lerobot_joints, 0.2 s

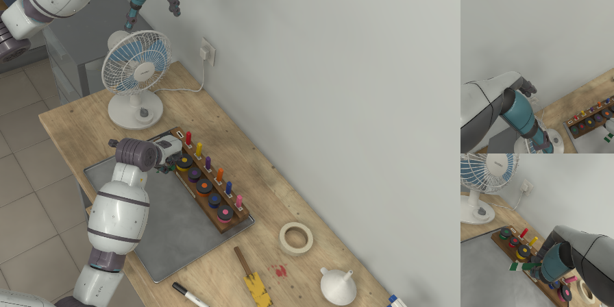R joints 46 24 -32 103 24 -80 21, 753 -101 169, 13 -2 -99, 96 26 12, 2, tips 23 42 154, 24 73 155, 9 55 79. L joints 91 15 -35 79 37 -110 32, 817 92 581, 0 0 -100, -100 0 0, 119, tips 21 14 152, 30 -130 154, 6 -130 154. Torso joints 561. Base. Camera 283 -814 1371, 44 43 -79, 79 -60 12
{"right_j1.pos": 45.9, "right_j2.pos": 24.2, "right_j3.pos": -32.5, "right_j4.pos": 103.4, "right_j5.pos": 23.6, "right_j6.pos": -80.2, "right_j7.pos": 21.4, "right_grip.pos": 2, "right_thumb_x.pos": 22.5, "right_thumb_y.pos": 41.7, "right_thumb_z.pos": 153.6, "right_index_x.pos": 23.9, "right_index_y.pos": 73.1, "right_index_z.pos": 155.3, "right_middle_x.pos": 9.0, "right_middle_y.pos": 55.5, "right_middle_z.pos": 79.0, "left_j1.pos": 90.9, "left_j2.pos": 15.3, "left_j3.pos": -35.1, "left_j4.pos": 78.9, "left_j5.pos": 36.8, "left_j6.pos": -109.8, "left_j7.pos": 31.6, "left_grip.pos": 100, "left_thumb_x.pos": 21.4, "left_thumb_y.pos": 13.5, "left_thumb_z.pos": 151.9, "left_index_x.pos": 29.9, "left_index_y.pos": -129.6, "left_index_z.pos": 153.6, "left_middle_x.pos": 5.8, "left_middle_y.pos": -130.1, "left_middle_z.pos": 154.5, "t1.pos": 561.5, "forward.pos": 0.0, "left.pos": 0.0, "turn_left.pos": 0.0}

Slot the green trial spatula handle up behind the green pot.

{"right_j1.pos": 49.5, "right_j2.pos": 23.8, "right_j3.pos": -35.6, "right_j4.pos": 97.1, "right_j5.pos": 33.1, "right_j6.pos": -68.1, "right_j7.pos": 4.6, "right_grip.pos": 0, "right_thumb_x.pos": 23.9, "right_thumb_y.pos": 51.0, "right_thumb_z.pos": 151.0, "right_index_x.pos": 24.9, "right_index_y.pos": 64.4, "right_index_z.pos": 153.4, "right_middle_x.pos": 8.9, "right_middle_y.pos": 55.7, "right_middle_z.pos": 79.7, "left_j1.pos": 90.9, "left_j2.pos": 15.3, "left_j3.pos": -35.0, "left_j4.pos": 78.9, "left_j5.pos": 36.8, "left_j6.pos": -109.8, "left_j7.pos": 31.6, "left_grip.pos": 100, "left_thumb_x.pos": 21.4, "left_thumb_y.pos": 13.5, "left_thumb_z.pos": 151.9, "left_index_x.pos": 29.9, "left_index_y.pos": -129.6, "left_index_z.pos": 153.6, "left_middle_x.pos": 5.8, "left_middle_y.pos": -130.1, "left_middle_z.pos": 154.5, "t1.pos": 561.5, "forward.pos": 0.0, "left.pos": 0.0, "turn_left.pos": 0.0}
